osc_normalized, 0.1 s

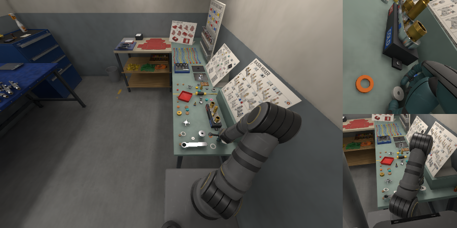R 410 -173 799, 0 0 -100, 87 -49 0, 20, tips 14 17 91, 14 62 91, 5 37 62. Base. Head 0 50. Camera 16 158 1516, 64 0 -77, 0 -100 0

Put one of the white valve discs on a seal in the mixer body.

[0.000, 0.000, 0.000, 0.000, 0.000, 0.000, 0.57, 0.000, 0.020, 0.000, 0.002, -0.015, -0.001, 0.000, 0.000, 0.000, 0.000, 0.000, 0.000, 0.000, 0.000]
